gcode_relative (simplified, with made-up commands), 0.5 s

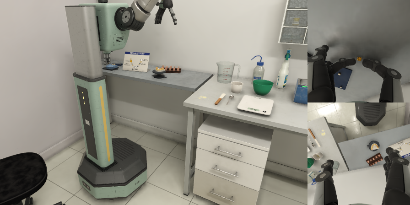R 384 -231 1227, 0 -1 -100, 0 100 -1, 126, tips 0 -75 145, 23 74 147, 0 74 147, -23 74 147. L 487 596 802, -8 -8 -99, 66 74 -12, 14, tips 0 18 129, 23 -80 144, 0 -14 131, -23 -79 144. Base. Camera -855 -1210 1350, 68 61 -41, 66 -75 -1

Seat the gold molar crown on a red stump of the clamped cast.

T2 G91 G1 X2.0 Y0.0 Z6.9 A1.0 B-0.8 C27.3 S13.9
T2 M100 (thumb) 0.0 -1.2 -0.1
T2 M100 (index) 0.0 -19.4 -13.4
T2 M100 (ring) 0.0 -19.9 -13.5
